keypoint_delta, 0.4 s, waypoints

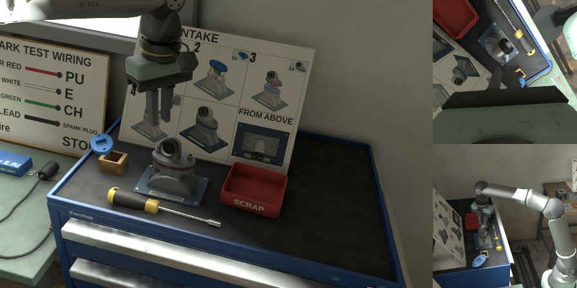R -71 353 586, 0 100 0, -76 0 -65, 17. Camera 522, 6 57 82, 99 -11 0

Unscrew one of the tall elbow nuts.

R499570502500500499499500500
